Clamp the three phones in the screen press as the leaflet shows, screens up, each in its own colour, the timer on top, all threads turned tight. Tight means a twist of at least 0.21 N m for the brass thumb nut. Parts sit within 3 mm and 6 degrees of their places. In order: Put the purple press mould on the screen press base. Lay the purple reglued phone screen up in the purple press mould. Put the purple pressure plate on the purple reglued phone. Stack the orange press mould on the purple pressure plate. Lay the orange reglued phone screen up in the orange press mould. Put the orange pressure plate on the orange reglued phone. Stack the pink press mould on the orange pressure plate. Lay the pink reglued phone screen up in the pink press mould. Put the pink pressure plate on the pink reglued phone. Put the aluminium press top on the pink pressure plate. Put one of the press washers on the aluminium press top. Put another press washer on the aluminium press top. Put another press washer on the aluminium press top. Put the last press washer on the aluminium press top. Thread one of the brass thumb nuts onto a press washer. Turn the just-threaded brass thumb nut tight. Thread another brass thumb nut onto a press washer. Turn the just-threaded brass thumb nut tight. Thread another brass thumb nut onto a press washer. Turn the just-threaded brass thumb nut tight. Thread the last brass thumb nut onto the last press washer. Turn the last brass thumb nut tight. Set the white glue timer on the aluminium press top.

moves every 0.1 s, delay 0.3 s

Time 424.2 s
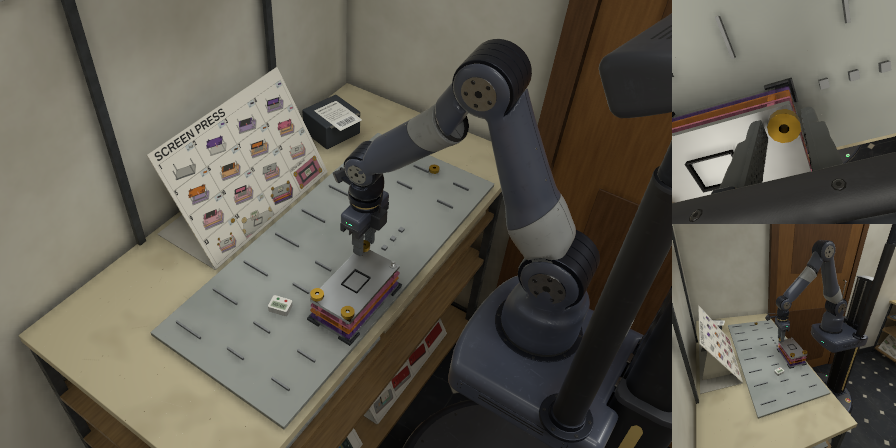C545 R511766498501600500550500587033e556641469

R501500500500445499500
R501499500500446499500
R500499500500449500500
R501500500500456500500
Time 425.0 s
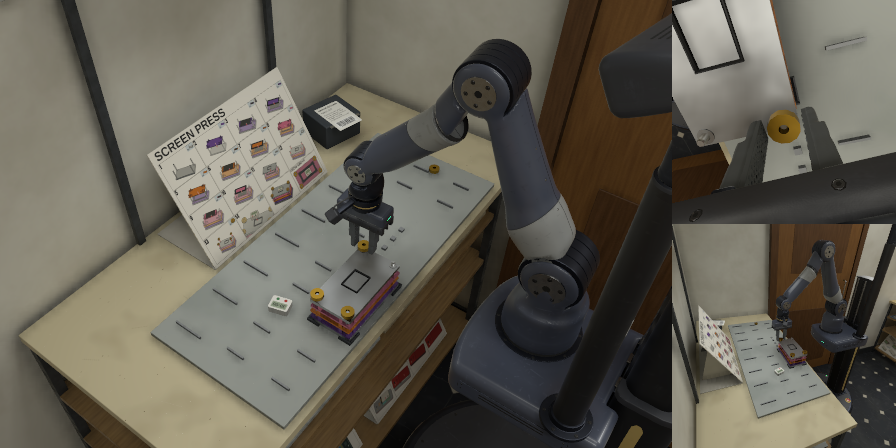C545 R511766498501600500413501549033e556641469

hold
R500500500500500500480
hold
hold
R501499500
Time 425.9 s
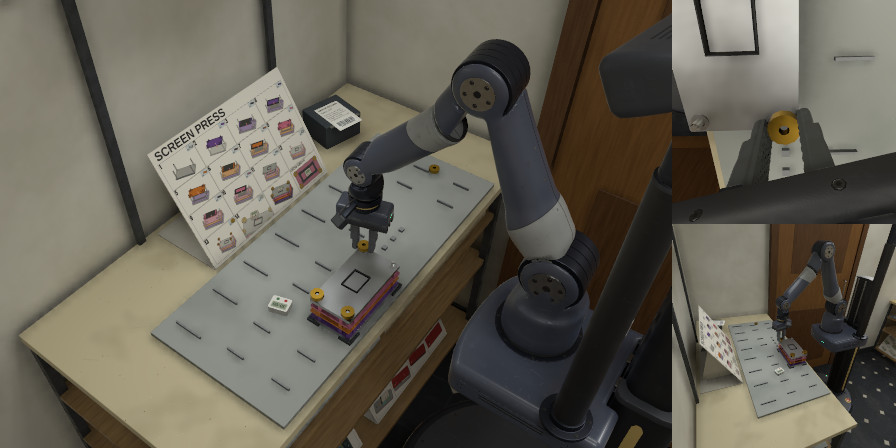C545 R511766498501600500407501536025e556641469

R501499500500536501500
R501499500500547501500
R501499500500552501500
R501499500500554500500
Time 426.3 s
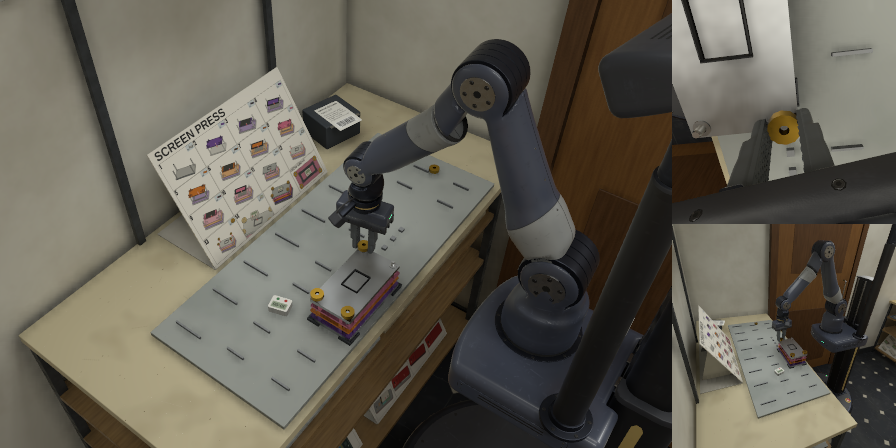C545 R511766498501600500413501549025e556641469

R501499500500555501500
R501499500500556501500
R501499500500555500500
R501499500500554500500
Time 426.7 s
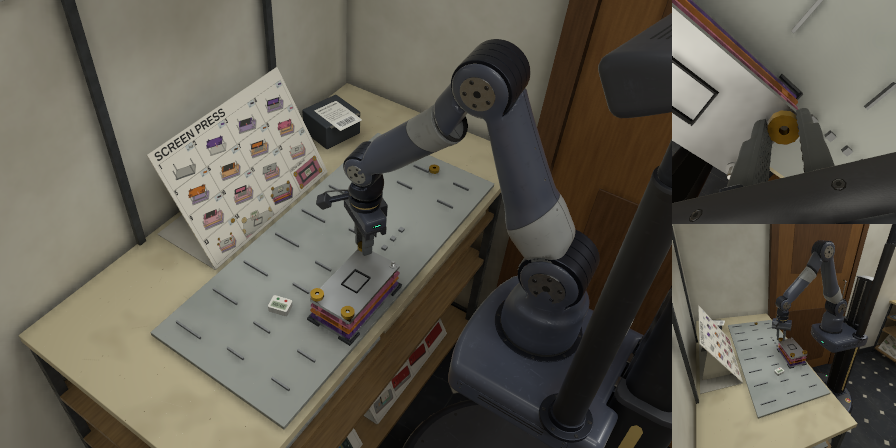C545 R511766498501600500470501596025e556641469

R501499500500555500500
R501499500500556500500
R501499500500555500500
R501499500501555500500
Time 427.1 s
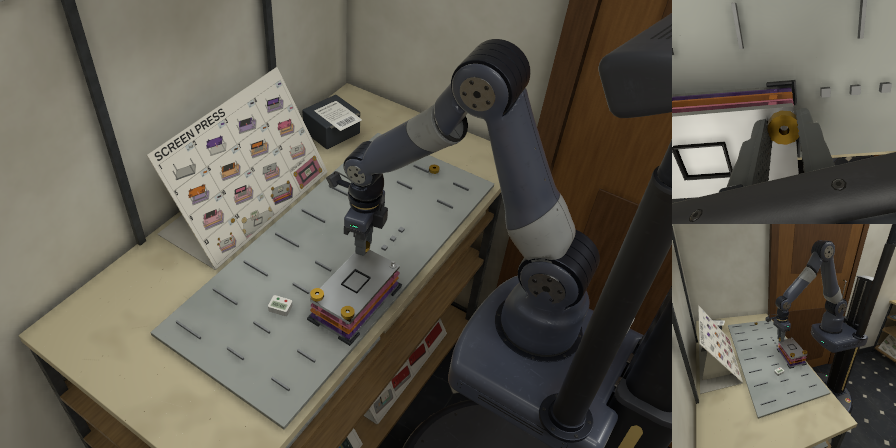C545 R511766498501600499551500586025e556641469

R501499499501554500500
R501499499500555501500
R501499499500555501500
R501499499500554501500
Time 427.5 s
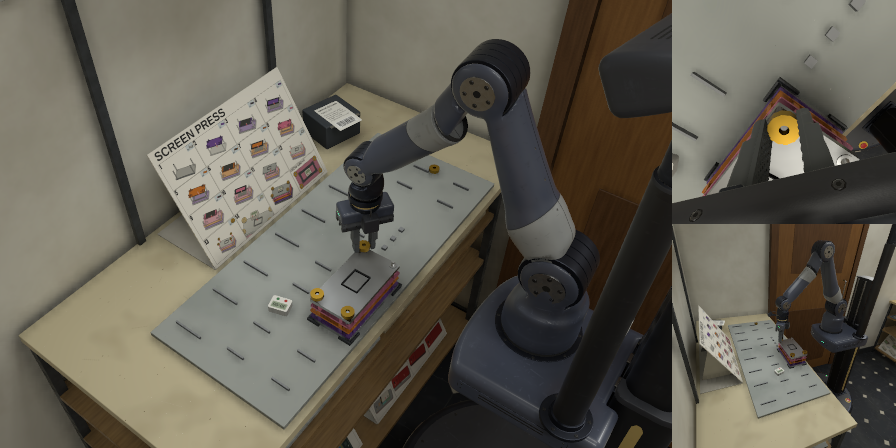C545 R511766498501600499598499519025e556641469

R501499500500555501500
R501499500500556501500
R500498500501556501500
R500498500501554500500
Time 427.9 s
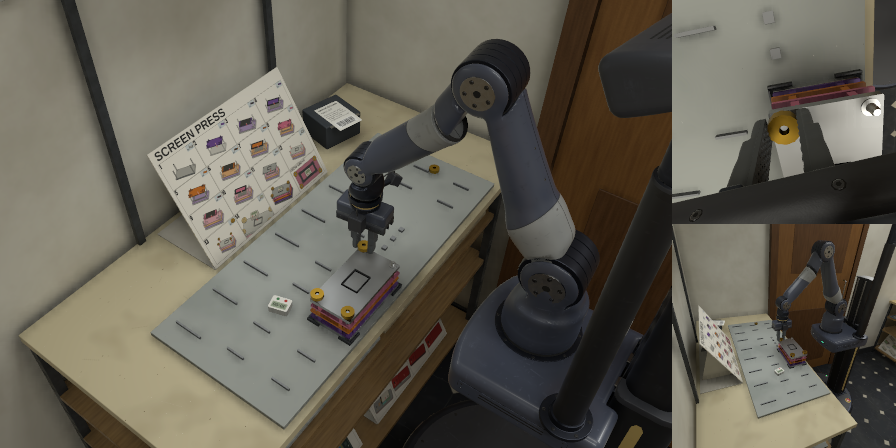C545 R512766498501600499581499441025e556641469

R500498500501551501500
R500498500501544501500
R500498500500530500500
R500498500500515500500
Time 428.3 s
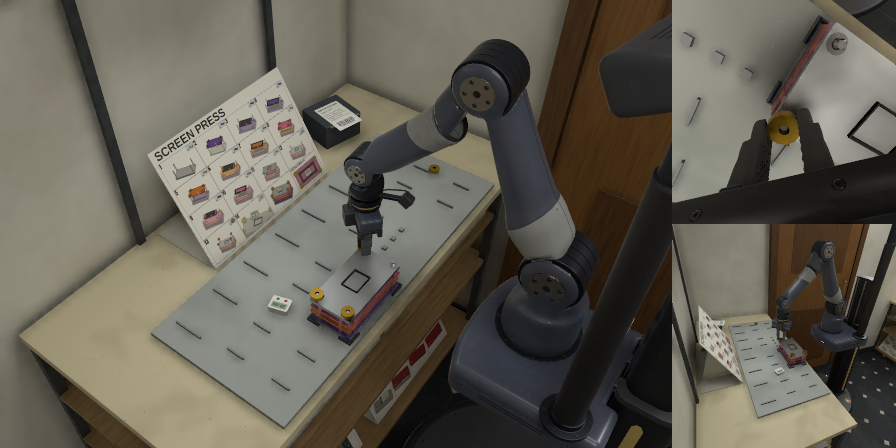C545 R512766498501600499510499401025e556641469

hold
hold
hold
hold
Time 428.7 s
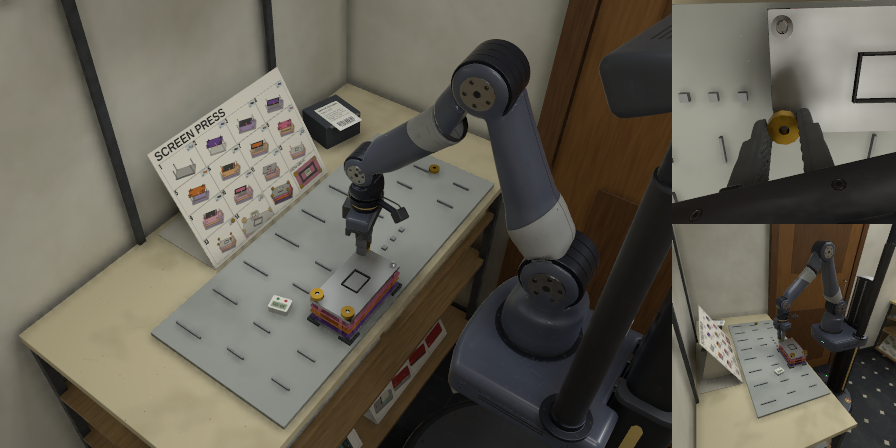C545 R512766498501600499464500407025e556641469

R500498500501500500510
R500498500501500500508
hold
hold
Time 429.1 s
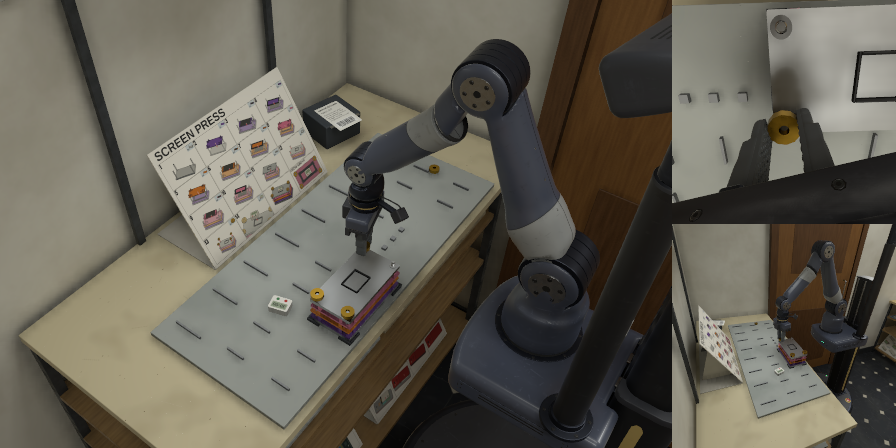C545 R512766498501600499463500407025e556641469

R502500500500493500500
R502500500500479500500
R501500500500465500500
R501500500500454500500
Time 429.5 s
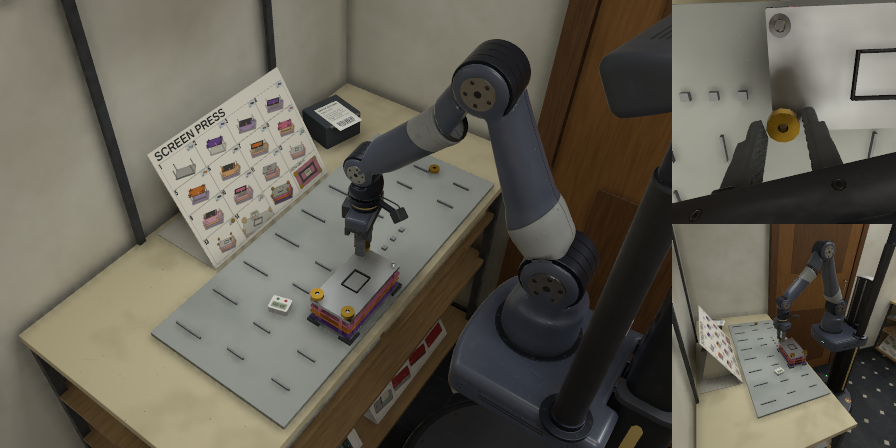C545 R511766498501600500463500407033e556641469

R501499500500448500500
R501499500500446500500
R501500500500445499500
R500500500500445499500
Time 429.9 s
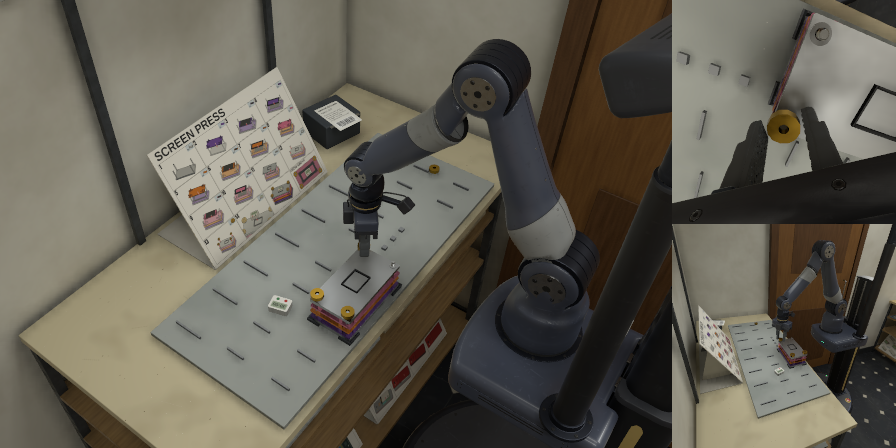C545 R512766498500600500512500401033e556641469

R500499500499445500500
R501499500499445500500
R501499500500446500500
R501500500500444500500
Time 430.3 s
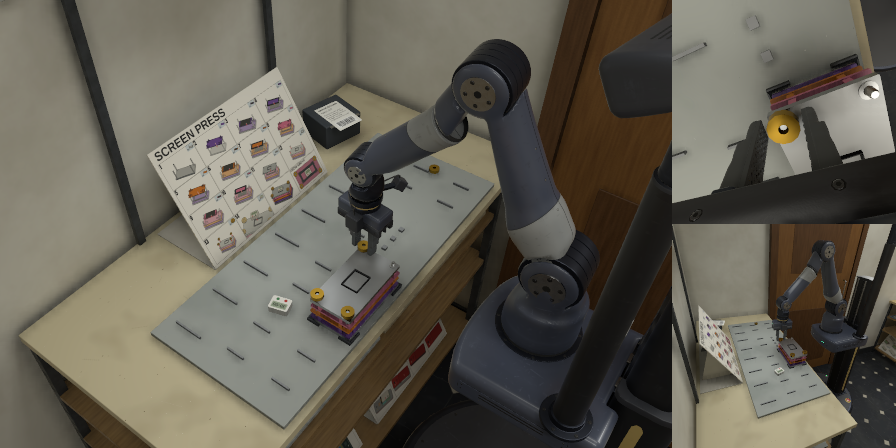C545 R511766498501600500581500441033e556641469

R501500500500445500500
R501500500500446500500
R501499500500446500500
R501499500500445500500
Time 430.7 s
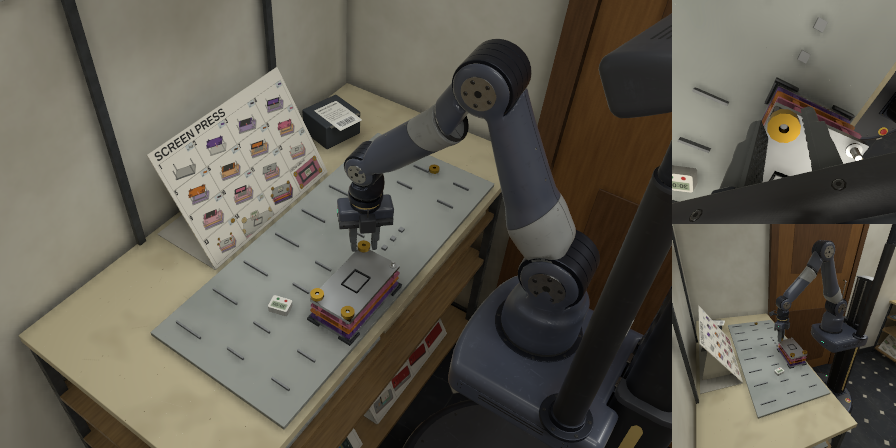C545 R511766498500600500598500521033e556641469

R500499500500444500500
R500500500500446500500
R501500500501445500500
R501499500501446500500
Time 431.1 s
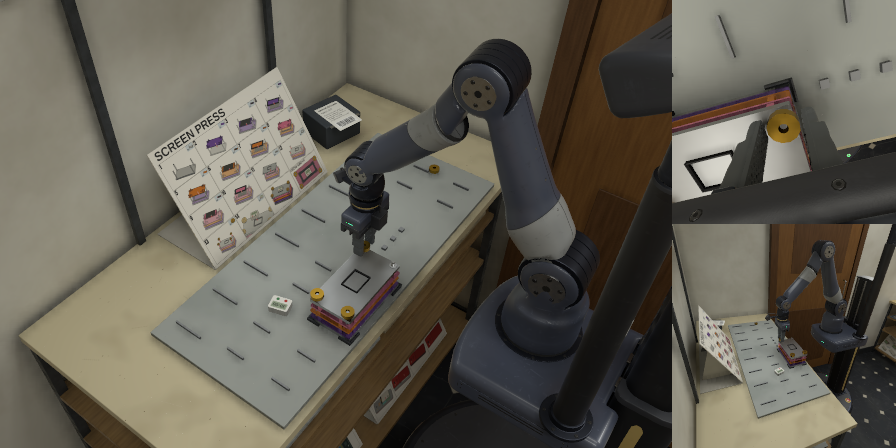C545 R512766498500600499550500587033e556641469

R501499500500444499500
R501500500500444499500
R501500500500449500500
R501499500500457500500
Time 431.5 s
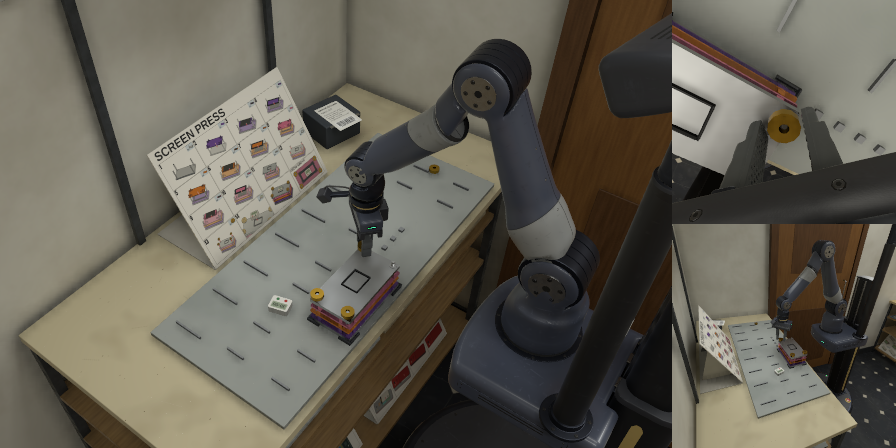C545 R512766498500600500470500596033e556641469

R500500500500469500500
R500501500500485500500
hold
hold
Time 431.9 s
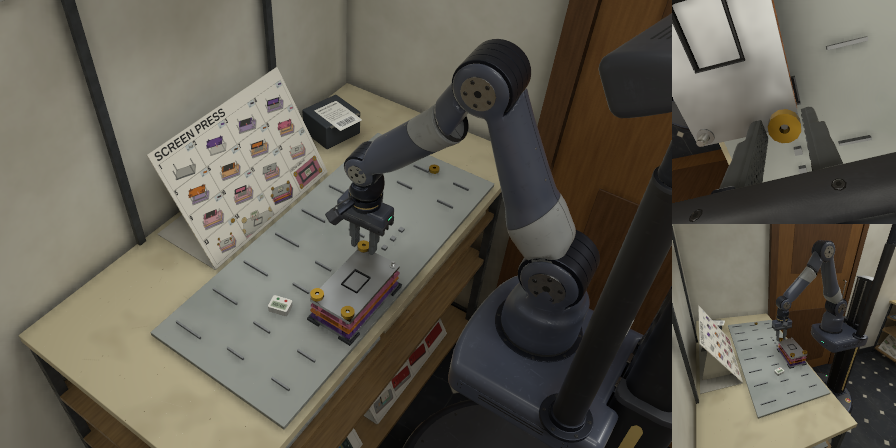C545 R512766498501600500413501548033e556641469

R501500500500500500481
hold
hold
hold
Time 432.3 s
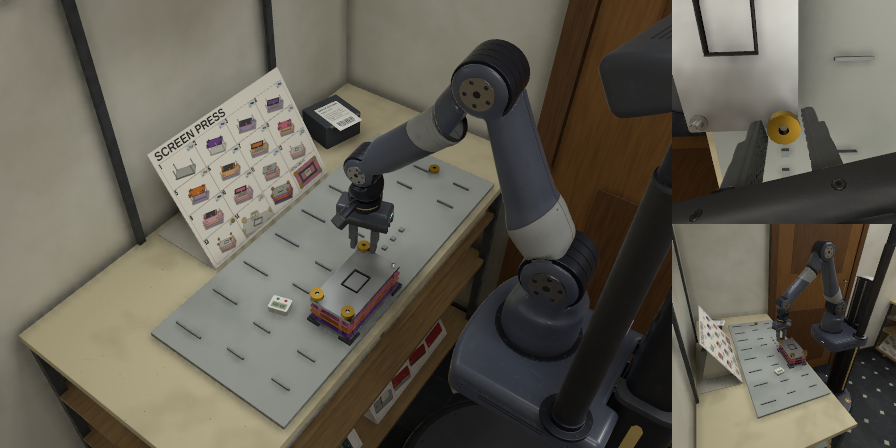C545 R511766498501600500407501536033e555641469

R501499500500502500500
R501499500500514500500
R501499500500529501500
R501499500500542501500
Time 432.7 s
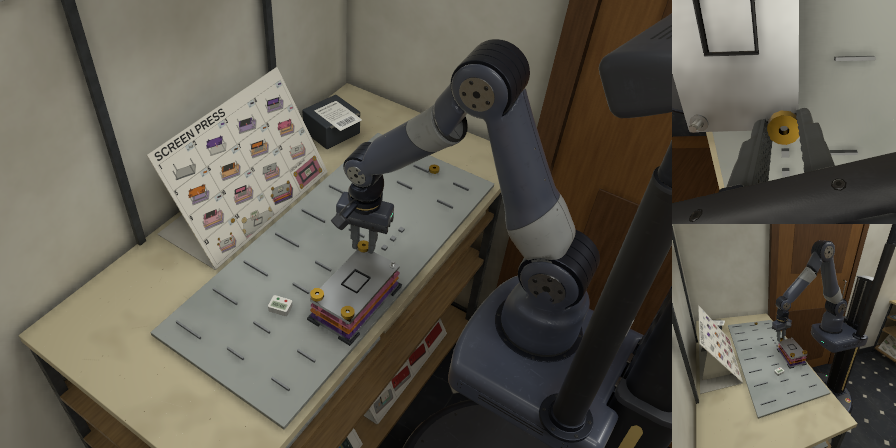C545 R511767498501600500407501536025e555641469

R501499500500550501500
R501499500500554501500
R501499500500555501500
R501499500500556501500
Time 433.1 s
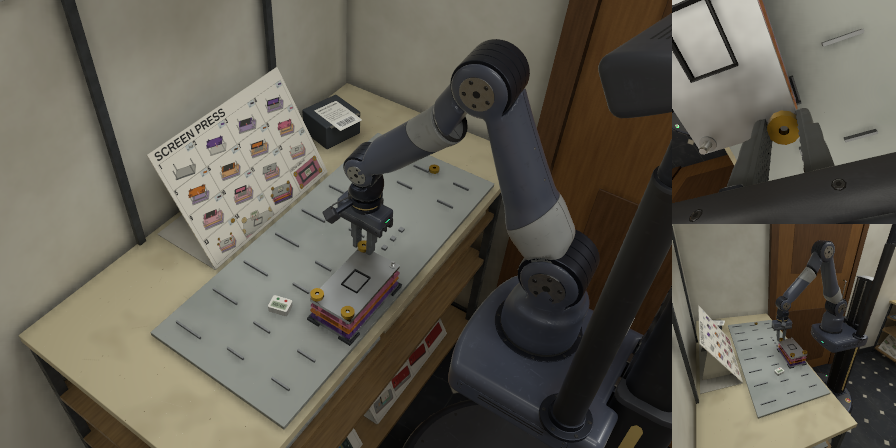C545 R511767498501600500428501569025e555641469

R501499500501554501500
R501499500501555500500
R501499500500555500500
R501499500500555500500
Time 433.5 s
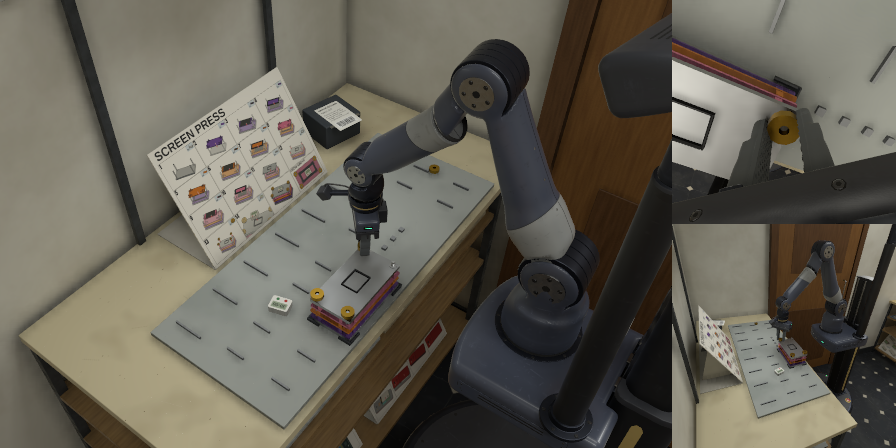C545 R511767498501600499502501600025e555641469

R501499500500554500500
R501499500500555500500
R501499500500555500500
R501499500501556500500
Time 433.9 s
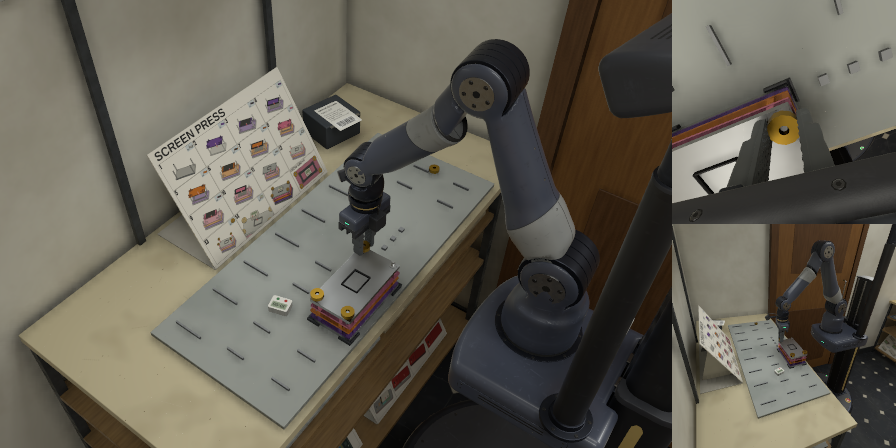C545 R511767498501600499575500566025e555641469

R501499500501555500500
R501499500500555500500
R501499500500554501500
R501499500500555501500
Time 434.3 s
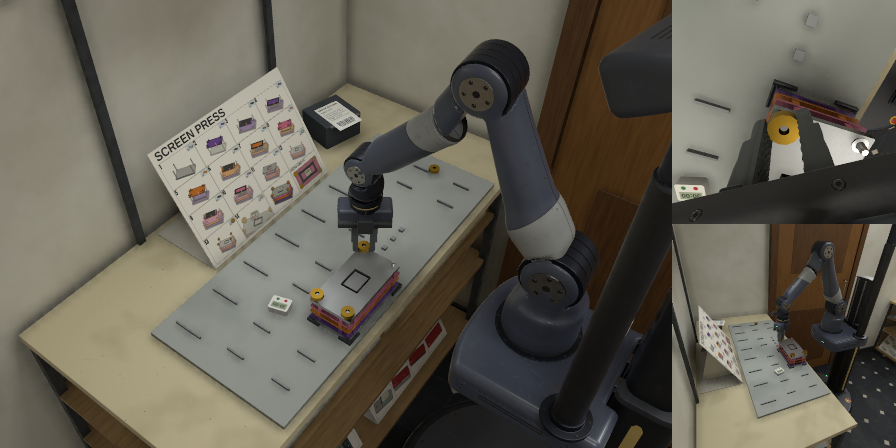C545 R511767498501600500599499489025e555641469

R501499500500555501500
R501499500501555501500
R501499500500554500500
R501498500500548500500
